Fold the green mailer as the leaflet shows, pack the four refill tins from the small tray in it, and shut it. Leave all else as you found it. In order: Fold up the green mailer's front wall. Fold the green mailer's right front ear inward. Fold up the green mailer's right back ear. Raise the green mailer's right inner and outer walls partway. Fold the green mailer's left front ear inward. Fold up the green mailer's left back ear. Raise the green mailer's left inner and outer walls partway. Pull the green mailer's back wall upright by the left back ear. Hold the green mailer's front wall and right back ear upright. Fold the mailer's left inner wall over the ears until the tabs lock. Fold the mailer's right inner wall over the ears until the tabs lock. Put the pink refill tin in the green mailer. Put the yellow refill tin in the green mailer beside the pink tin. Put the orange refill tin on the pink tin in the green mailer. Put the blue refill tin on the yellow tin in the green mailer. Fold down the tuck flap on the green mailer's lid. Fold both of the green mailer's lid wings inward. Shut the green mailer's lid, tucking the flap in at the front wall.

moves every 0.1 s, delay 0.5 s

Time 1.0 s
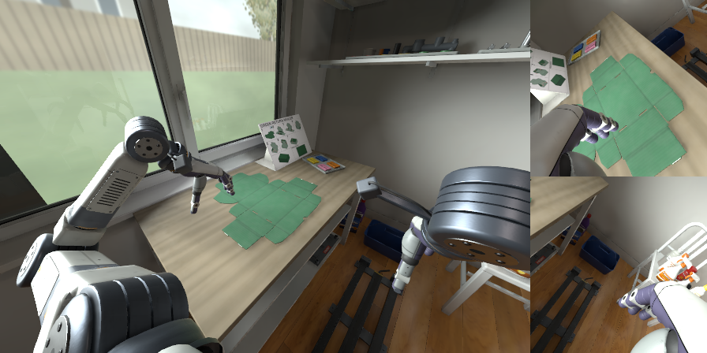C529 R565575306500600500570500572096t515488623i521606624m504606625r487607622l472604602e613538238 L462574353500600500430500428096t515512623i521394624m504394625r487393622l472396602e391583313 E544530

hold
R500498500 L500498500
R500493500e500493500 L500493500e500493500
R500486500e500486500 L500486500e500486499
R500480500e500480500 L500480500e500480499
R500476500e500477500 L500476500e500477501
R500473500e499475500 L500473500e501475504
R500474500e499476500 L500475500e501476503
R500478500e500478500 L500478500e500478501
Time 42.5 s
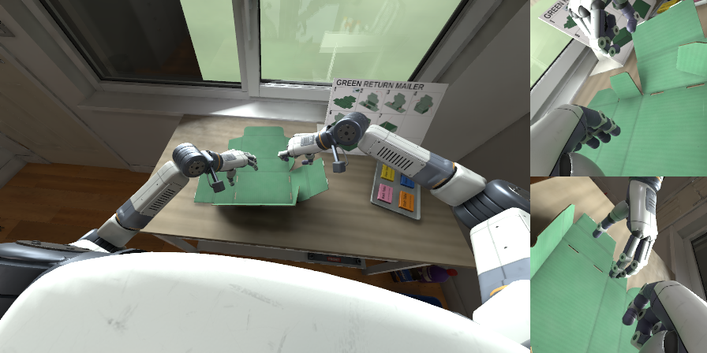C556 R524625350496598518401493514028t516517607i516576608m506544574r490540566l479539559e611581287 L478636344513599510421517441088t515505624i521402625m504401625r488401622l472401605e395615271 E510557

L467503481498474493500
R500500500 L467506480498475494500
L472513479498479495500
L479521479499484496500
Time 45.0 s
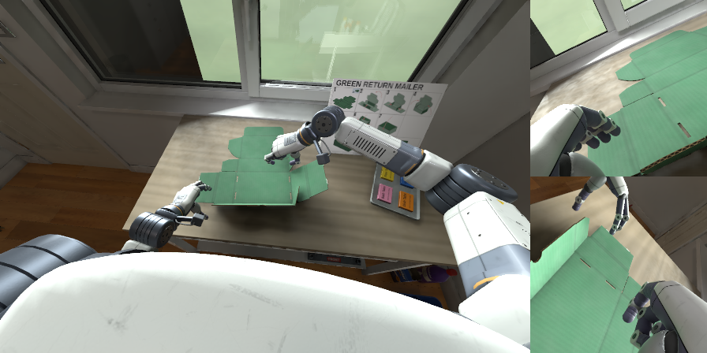C556 R513627350500599511400500501038t517512612i515585612m506545581r490540569l479539561e600581297 L446646321524595522505521402088t515505624i521402625m504401625r488401622l472401605e408614209 E510557

Rt500499499r502508495l501508492
Rl501505494 Lm500501500
Rr500503498 Lt500502500i498498500m500511500r500506500l500501500
Lt500504499i496495499m500537486r500530495l502518505
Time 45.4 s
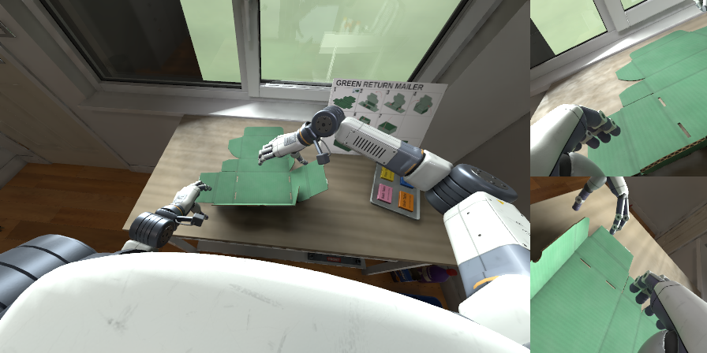C556 R513627350500599511400500501096t515465608i521626608m504625611r484620611l470609598e600581297 L446646321524595522505521402088t515505624i521402625m504401625r488401622l472401605e408614209 E510557

Lt500506499i495494499m501550462r501551474l506546497
Lt500505499i496496499m502537455r502547450l507557471
Li498498499m501515470r502525457l504536452
Lr500504477l501510462
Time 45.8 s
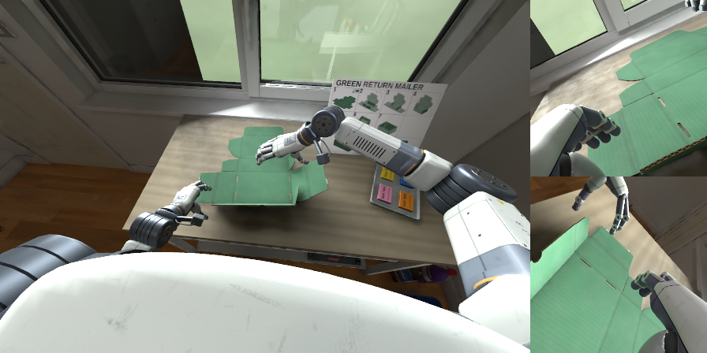C556 R513627350500599511400500501096t515464606i521630607m504630609r487631605l469624584e600581297 L446646321524595522505521402088t515505624i521401625m504402625r488402622l472401605e408614209 E510557

Lm501501494r501500495l500499485
Lr500500498l500499496
Lr501500498
Lr500500498
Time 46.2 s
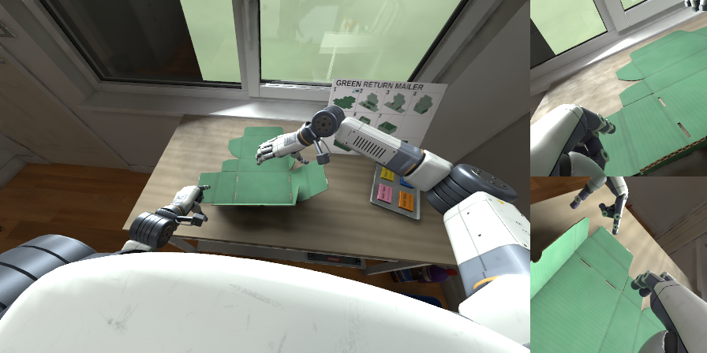C556 R513627350500599511400500501096t515464606i521630607m504630609r487631605l469625583e600581297 L446646321524595522505521402072t515511623i516395624m505455583r489459582l479459588e408614209 E510557

Lr500500498l501500499
R499501500t500504504i500494505m500494505r500494505l502495506 Lt501495501i500510502r500500498
R498504500t500512510i500488510m500488510r500488510l503490511 L501501501t501489501i500511502l500500499
R497507500i500489509m500488509r500488509l502490511 L502502502t500487501i500509501
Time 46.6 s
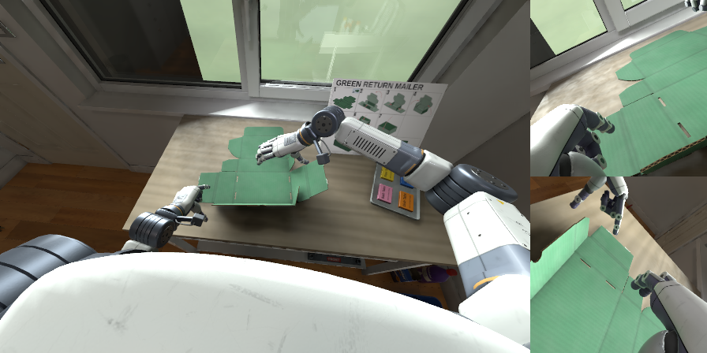C556 R513627350500599511400500501096t515464606i521630607m504630609r487631605l469625583e600581297 L446646321524595522505521402072t515512623i515394624m507457574r490460569l478461561e408614209 E510557

R496510500t500509506i500488508m500487508r500488509l501489510 L502503503t500495500i500505500
R494512500t500506503i500488508m500487508r500488508l500489509 L502504503t500498500i500502500
R493515500t500504502i500489507m500488506r500488506l500489507 L503504504t500492501i500509501m500500499r500500499l500500499
R493517501t500504502i500487505m500488503r500487503l500493505 L504504504t500499500i500501500m499500500l501500500
R495519501t500505503i500493503m500495501r500495501 L504504505t500492500i500508500m500500499r500500499l501500499
R496522500t500508504i500498501m500495500r500495500l501496502 L504504505500499500500t500503499i500498499m500500501r500500501l500500501
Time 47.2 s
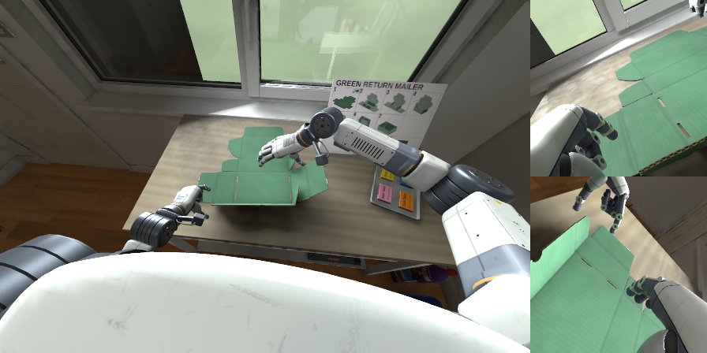C556 R512628350500599511400500501096t515471613i521621614m504622616r487622612l471618591e599582297 L446646321524595522505521402058t516503624i515404625m507457574r490460567l479461560e409614209 E510557

R497524500t500508504i500497500l500499500 L505504505t500502500
R498525499t500511503l500501500 L506504506
R500523500500500500500t500507502i500495501m500498501l500499501e496507498 L506504506i500498500
R500521500t500501500i501500500m500499500l500502499 L505503505r500500499
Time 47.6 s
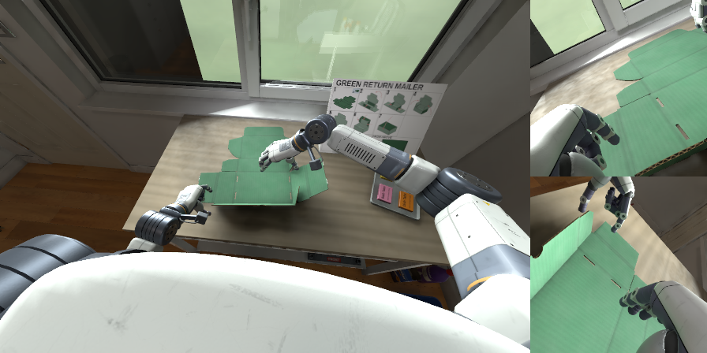C556 R510634350500599510400500501096t515480619i521605624m504604625r487604621l472603603e597585297 L447648323524595522505521402046t515495625i515412626m506457574r490460566l479461559e410616211 E510557

R501518501t500501500l500498501 L505501505
R500517500i500501499l500498501 L505500505
R500514500m500501500 L505500504
R500511500 L504499505t500501499i500499500
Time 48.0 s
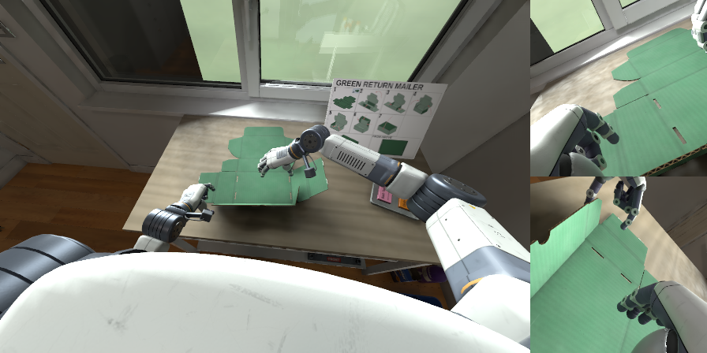C556 R508643350500599510400500501096t515488623i521600626m504599625r487600621l472601604e594589296 L449649325524595522506521402048t516497625i515411625m506457575r490460567l479461560e413619213 E510557

R500509500 L502495512499500499500
R500509499 L500491520498500498500t500501500
R500510500 L502490528497501496500
L508490530496501495500
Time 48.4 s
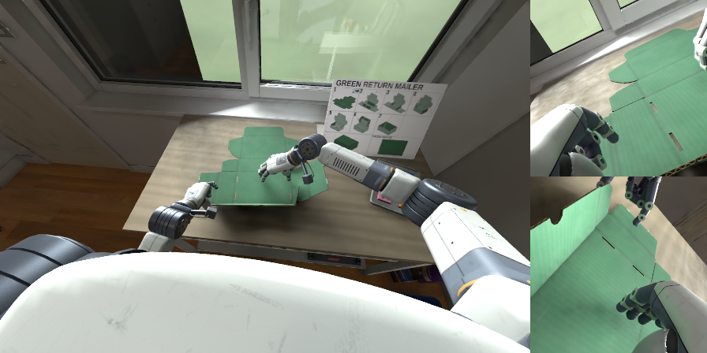C556 R508652350500599510400500501089t515494624i521598626m504598625r487600621l472599605e592592295 L451650327524595522506521402049t515497625i515409625m506457575r490460566l478461560e415621215 E510557

Rt501501500 L516490528495501495500t500499500
Rt500502500m499502500 L523492525495502495500
Ri500502500 L529495518495502495500t501498500
Rt500503501 L532499511495502495500
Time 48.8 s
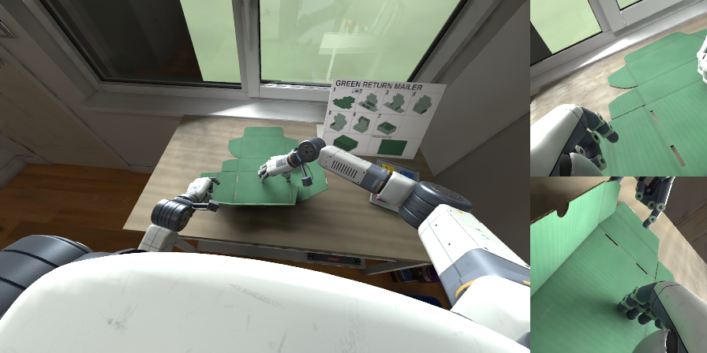C556 R508655351499599511400499501089t515494624i521598625m504598625r487600621l472598606e592594295 L452648333525595521506520402051t515498624i515408625m506457575r490460566l478461560e415624222 E510557

L533504504495501495500t502498500
Ri500502500m500499500 L533508497495501495500
L529512489497501497500e505502497
Rt500503501 L523512485498501498500t503499500e496499493
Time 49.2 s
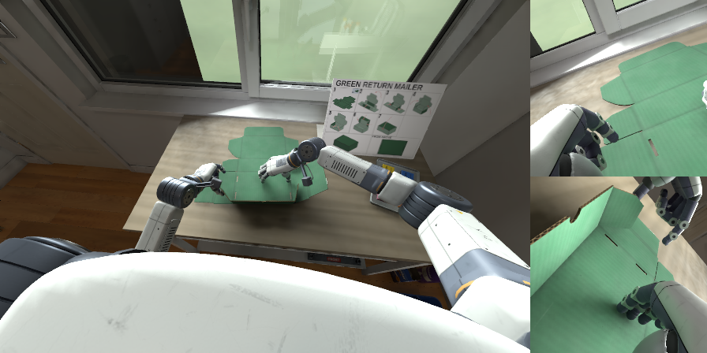C556 R508655351499599511400499501089t515494624i521597625m504598625r487600621l472598606e592594295 L459644344532594514505514401052t514500624i515408625m506457575r490460566l478461560e416629239 E510557

Ri500503500 L506504495t502500501
Rt501503501 L490493508
L476485512
Rt500503501i500501500m501499500 L469481509500502500500t500499499i500504497
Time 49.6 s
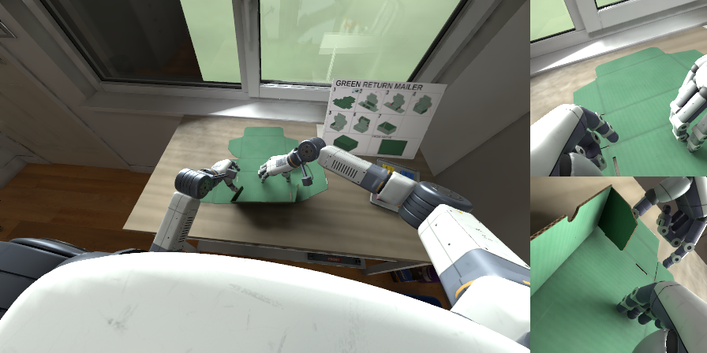C556 R508654351499599511400499501089t515494624i521598626m503599625r487600621l472598606e592594295 L473645345539592507503506400050t514497624i515408625m506457575r490460566l478461560e424632246 E510557

Rt500507501i500497500m500497500 L475481505503509501500t500494493i501513483
Rt500512502i500495501m500496501 L486482503505517502500t499491485i500512483
Rt501516502i500493501m500496501 L492483503506523502500t500491484i501507488
Rt501511501i500495501m500498500r500494500l500497501 L492483503507526502500t499497491
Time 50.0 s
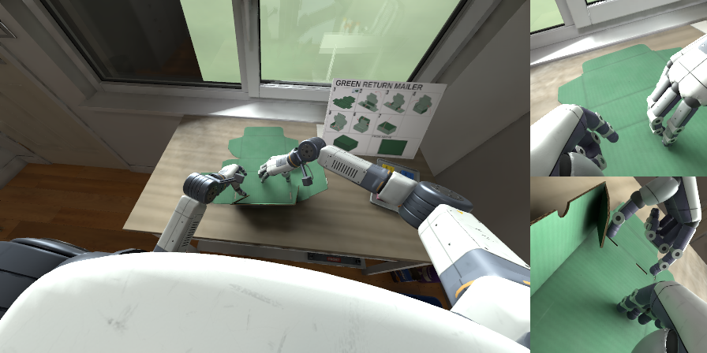C556 R508654351499599511400499500088t515495625i521599626m503599625r487600621l472598606e592594295 L476646343541591505502505400049t516496625i515408625m506457575r490460566l478461560e422631246 E510557

Rt500506501i500498500m500499500 L491485505508528502500t499500498i500499500
L492489507507528503500t500496499i500503499m500500498r500500499l500500499e468477524
L492495510507528503500t501497498i500501500m500500499r499500500e477480525
L492500513507528502500t500496499i500504499m500500499r500500499e484483526
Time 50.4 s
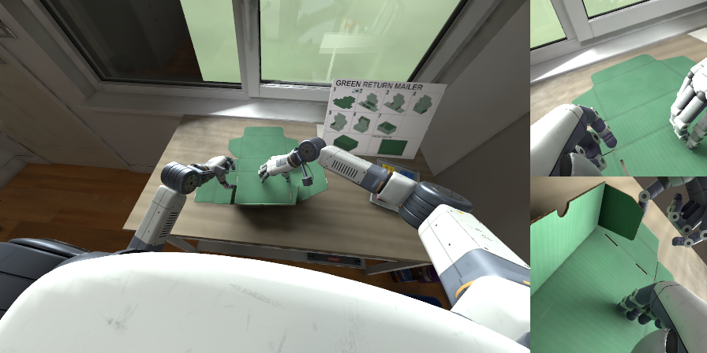C556 R508654351498599511400498501087t515496625i521598626m504597625r487600621l472598606e592594295 L467638344540592504489509401035t516489618i516422611m506457575r490460566l478461560e409627251 E510557

L492505516507527502500t501500498i500499500m500500501r500500501l501500500e491487527
Rt501505501 L493508517507527502500t500500499e499491528
L493510518508527502500
Ri500499500 L493512518508528503500
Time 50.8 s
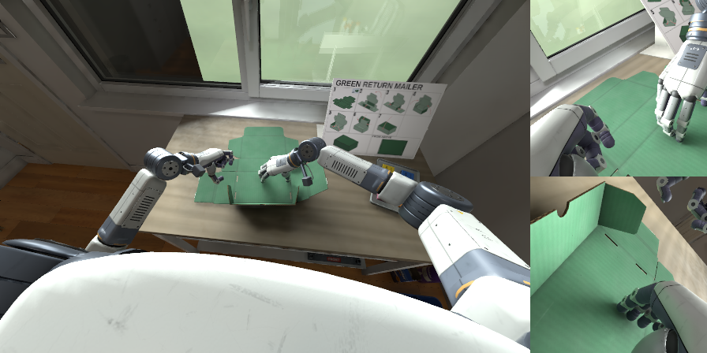C556 R508654351498599511400498501087t515496625i521598626m504597625r487594621l473592608e592594295 L464631346536593499452518414030t515485609i516423608m506457574r490460566l478461560e393617260 E510557

Rt500504500m500501500 L493513518508528503500
L493513519507528503500
Rt500503500 L493516520507527503500
Rt500502501i500499501 L493519521508526503500
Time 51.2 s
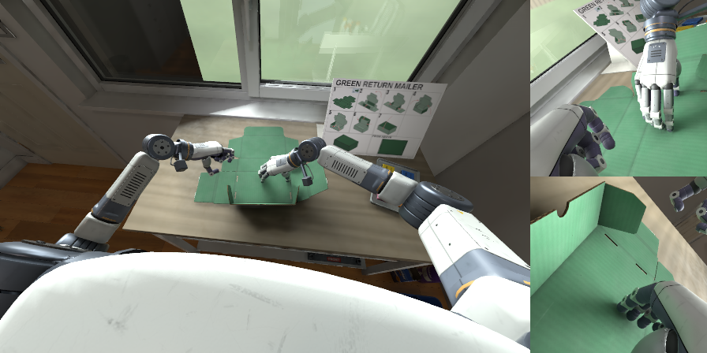C556 R508654351498599511400498501087t515496625i521599626m504597625r487594621l473591608e592594295 L461632350532595495425522438027t516482607i516425607m506457574r490460566l479461559e389611271 E510557

Rt500501501i500500501 L494525521506522502500
R500509499t500502500i500498500r500505500l499508497 L495530521505517502500
Rt501504500 L497530517503509501500
Rt501508501i500496500m500499500 L499526512501503501500
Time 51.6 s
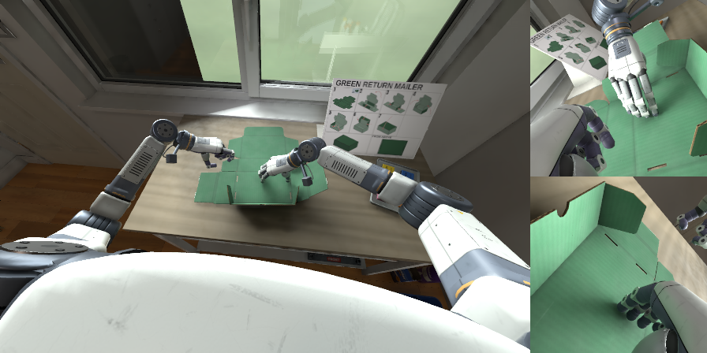C556 R508654351498599511400498501087t515496624i521599625m504597625r487594621l473591608e592594295 L457637358525597494405524481027t516482606i516424607m506457574r490460566l479461559e393609285 E510557

Rm500497500r500494500l500497501 L500516507
Rt501506501i500497501r500494500
Rt501505501m500498501
Rt501504501i500498501
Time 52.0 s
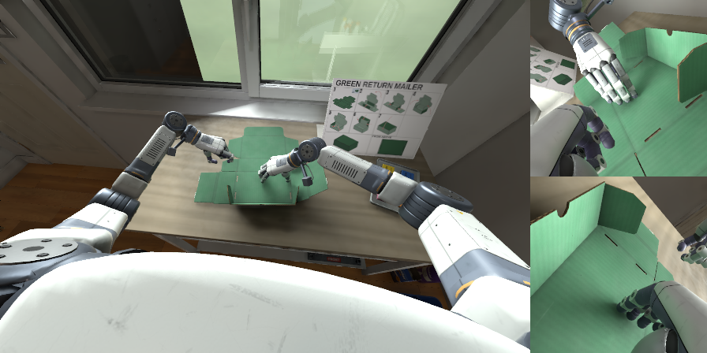C556 R508654351498599511400498501087t514495625i521598626m504597625r487595621l473593608e592594295 L454647366521598496403521514027t516482606i516424607m506457574r490460566l479461559e402606298 E510557

Rt501503500
Ri500499500
Rt501502501m500501500 L499502502
Rt501502501 L499503502
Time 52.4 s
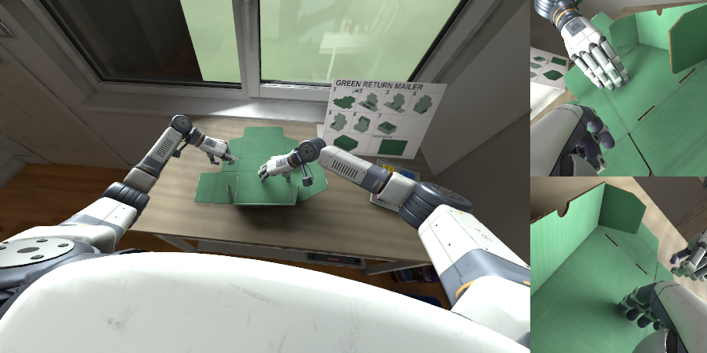C556 R508654351498599511400498501087t514495624i521599625m504596625r487593621l473592608e592594295 L454654369520598496404521517027t516482606i516424607m506457574r490460566l479461559e406607301 E510557

Rm500502500r500504500l499506498
Rt501501500r500507500l499509496
hold
Rm500502500
R501512500i500499500 L500504501
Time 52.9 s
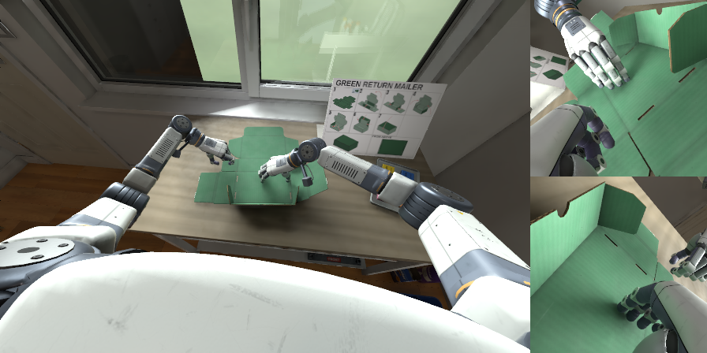C556 R508654351498599511400498501087t514495624i521598625m504596625r487593621l473590609e592594295 L454654369520598496404520517027t516482606i516424607m506457574r490460566l479461559e406607301 E510557

R501517499 L500509501
R499519499 L501512501
R497519499 L503511502
R497519500 L505508503
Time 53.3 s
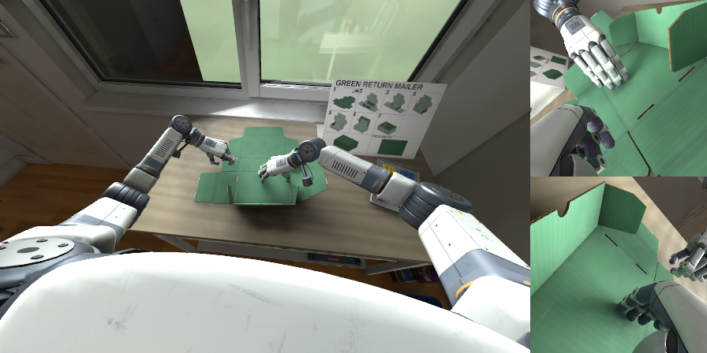C556 R508654351498599511400498501087t514495624i521599625m504596625r487599622l473596607e592594295 L454654370520598496404520517027t516482606i516424607m506457574r490460566l479461559e406607301 E510557

Rt501504501m500498500r500492500l499497501 L507505503
L507503503
L508503502
L508503501509498495500
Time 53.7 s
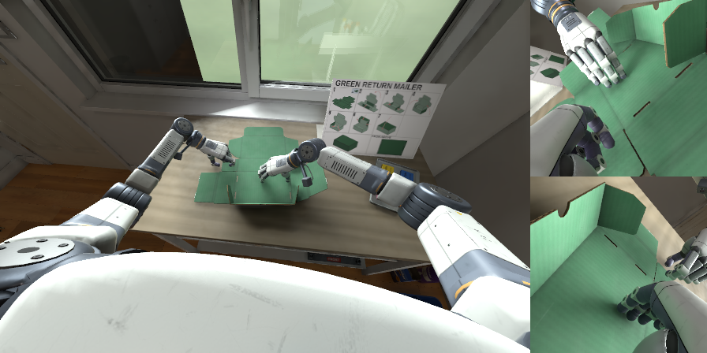C556 R507655352497599511400497500089t514493624i520597625m504597625r487599621l473596607e591594295 L454657370520598496404520517027t516482606i516424607m506457574r490460566l479461559e407607302 E510557

L507502498527494488500
L506499498530487481500t498496499
L505495500516481475500
R500520500 L506494506500476474500t499494498
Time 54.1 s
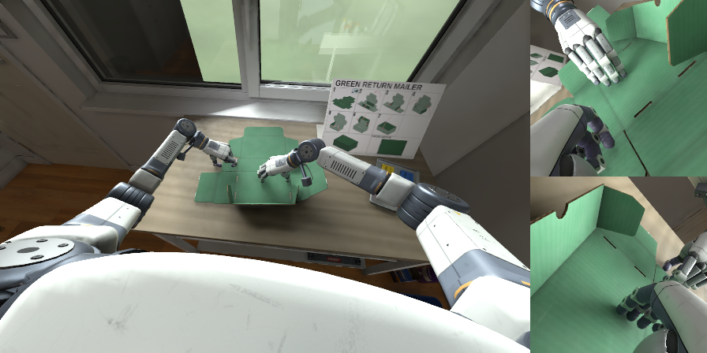C556 R507655352496599511400496500090t514491623i520595626m504596625r487592621l473590609e591595295 L456658370520598497403520517029t517484607i516424607m506457574r490460566l479461559e408608302 E510557

L506494509491472477500t499493497
L506493509486475479500t500492496
L505492507486483478500
L507490506489491479500t503496498
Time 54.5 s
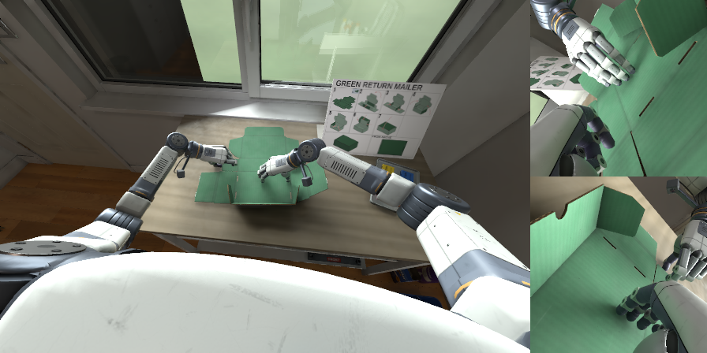C556 R507655352496599511400496500090t514490623i520594626m504596625r487592621l473589609e592595295 L458656371534589530406532512031t516486608i516424607m506457574r490460566l479461559e403614287 E510557

L511490505494497485500t504498499
L511493504498499491500t505500500
L503495504t503501500
Lt502502501
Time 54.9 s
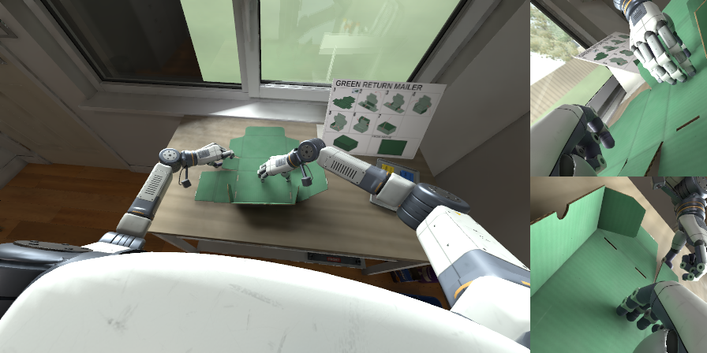C556 R507655352496599511400496501090t514490623i520594626m504596625r487592621l473589609e591595295 L457651374549580535423558474026t513481606i516424607m506457574r490460566l479461559e405621275 E510557

hold
Lt500502501
Lt499502501
hold
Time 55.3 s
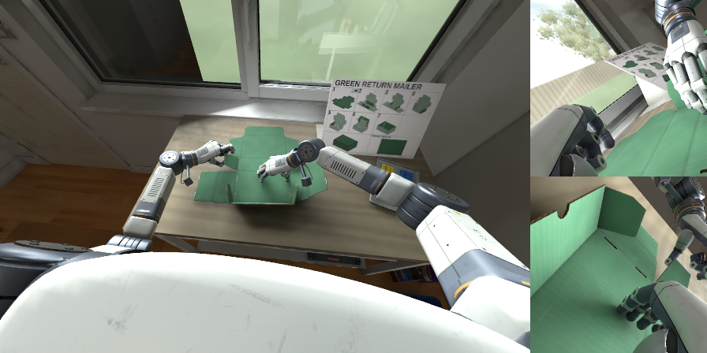C556 R506655352496599511400496501090t514491623i520595625m504596625r487592621l473589609e590595295 L460647374561572532436569466024t516479605i516424607m506457574r490460566l479461559e409624273 E510557

L499504503t499501500
Lt499501500
hold
hold
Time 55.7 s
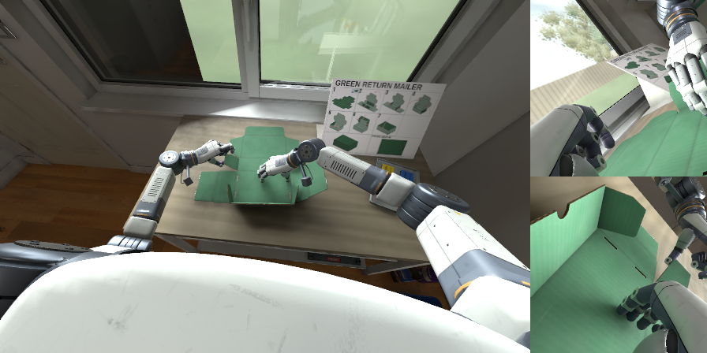C556 R507655352496599511400496501090t514491623i520595625m504596625r487592621l473589609e591595295 L461646374561572533437570466026t518481606i516424607m506457574r490460566l479461559e409624273 E510557

hold
L509496505500501504500t500498500i500502500m500500499r500500499
L519490508500503508500t500495499i500505499m500500498r500499498l500500499
L525491507501506513500t501489498i502510497m500500497r500500497l500500497
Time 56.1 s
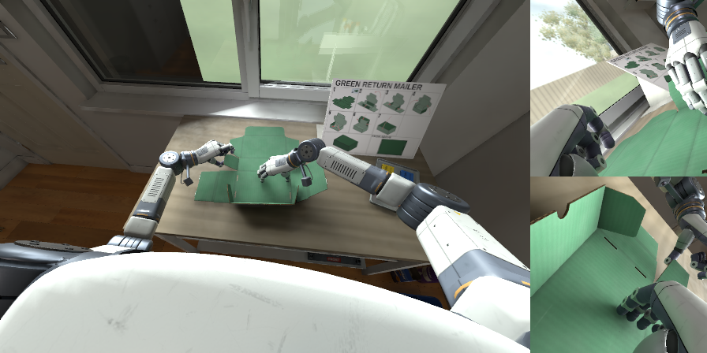C556 R507655352496599511400496501090t514491623i520595625m504596625r487592621l473589609e591595295 L460646374561572533437570466028t517483606i516424607m506457574r490460566l479461559e409624274 E510557

L527498504503508517500t501488498i502510497m500500497r500500497
L529504503503509521500t501487497i502510497m500500497r500500497l501500497
L529509504502508523500t501492498i501505499m500500497r500500497
L527514504502508521500t501493498i500505500m500500497r500500497l501499498
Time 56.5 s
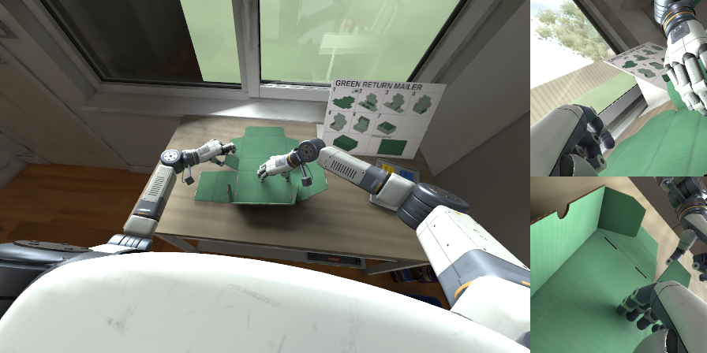C556 R507655352496599511400496501090t514490623i520595626m504596625r487592621l473589609e591595295 L463645375559574532434567467027t516483607i516425607m506457574r490460566l479461559e409624274 E510557

L525518504501507518500t501498500i500502501m500500497r500500497l500500498
L521522504500506514500t500500501i499500502m500500497r500499498l500499498
L514522503500505509500t500507504i499495504m500500507r500499505l500501505
L502510502500505506500t500508504m500500506r500500507
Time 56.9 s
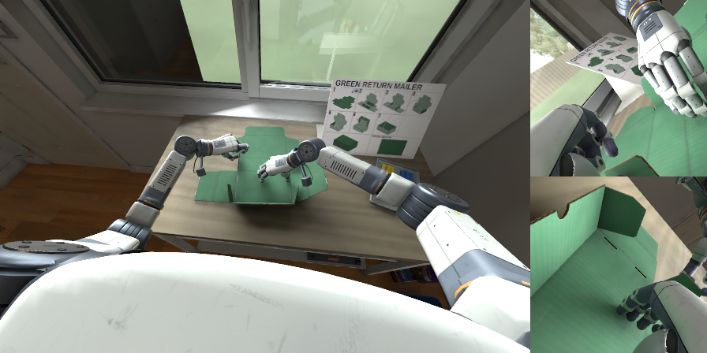C556 R507655352496599511400496501090t514490623i520595626m504596625r487592621l473589609e591595295 L474644376541586530415548478007t517469604i519437604m506456570r490460562l479461556e407620282 E510557

L491494502500505505500t499511504i499494501m500500506
L480483501499506505500
L474479500499507505500t499508501i499495500l500500501
L472475497498508504500t500503498
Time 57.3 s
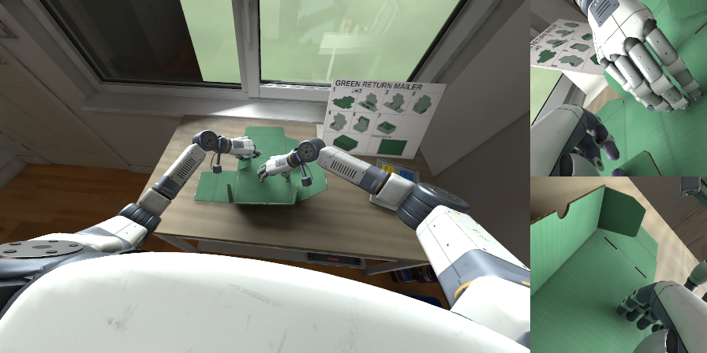C556 R507655352496599511400496501090t514491623i520595625m504596625r487592621l473589609e591595295 L484652376522594528404526488003t518466604i518439605m506456566r490460559l479460553e411617291 E510557

L471475492497508503500t499503498i499494500
L463483486494509501500t499503499i499494500
L456496481490510499500
L452506478487509498500
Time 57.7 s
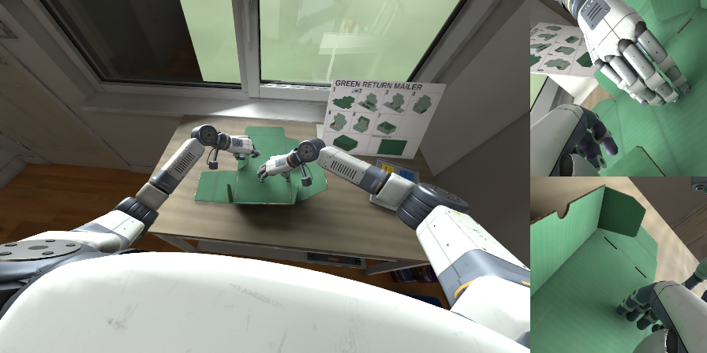C556 R507655352496599511400496501090t514491623i520595625m504596625r487592621l473589609e591595295 L479648376516595526402518496018t517477608i517432607m506457574r490460566l479461559e410614295 E510557

L452511477487509498500i500499500
L452516476488508498500
L456521477490507499500
L462526479493504499500
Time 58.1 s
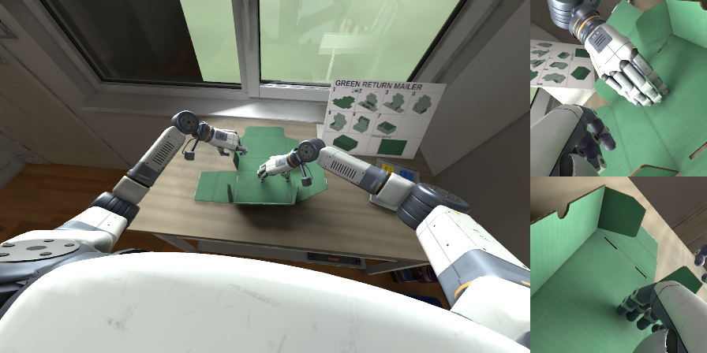C556 R506655352496599511400496501090t514491623i520595625m504596625r487592621l473589609e591595295 L465638370516597520401514507026t516482607i516425608m506457574r490460566l479461560e400608295 E510557

L468529482496502499500
L476526487498501500500
L483521492
L491513497
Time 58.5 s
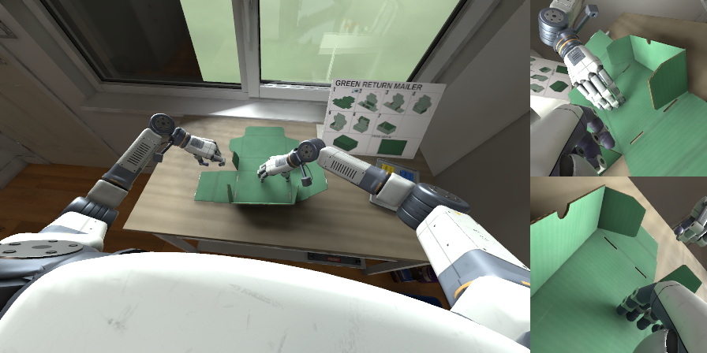C556 R507655352496599511400496501090t514491623i520595625m504596625r487592621l473589609e591595295 L446643358520598501403519517027t516483607i516424608m506457574r490460566l479461560e391604290 E510557

hold
hold
hold
L500508502
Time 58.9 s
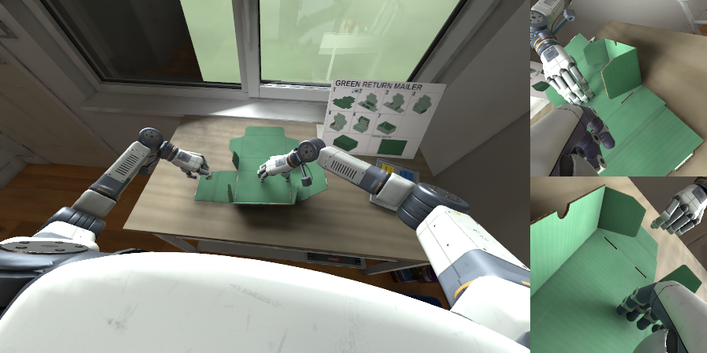C556 R507655352496599511400496501090t514491623i520595625m504596625r487592621l473589609e591595295 L434652350520598496404521519027t516483607i516424608m506457574r490460566l479461560e386603283 E510557

R499520499 L500513501
R497520499 L502513501
R495520499 L504510502
R495520499 L506507502
L507505502
